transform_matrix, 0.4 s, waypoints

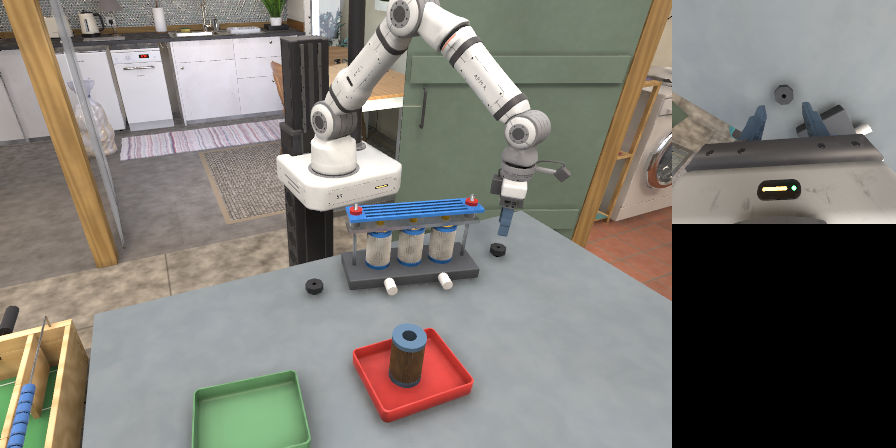R 620 154 86, -1 -1 -100, 67 -74 0, 52. Camera 1187 -577 583, -76 40 -51, 46 89 0
matrix: 0.745 0.667 -0.005 0.620 0.667 -0.745 -0.007 0.154 -0.008 0.002 -1.000 0.086; gripper: 0.052

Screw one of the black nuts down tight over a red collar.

matrix: 0.749 0.663 -0.005 0.620 0.663 -0.749 -0.007 0.154 -0.008 0.002 -1.000 0.021
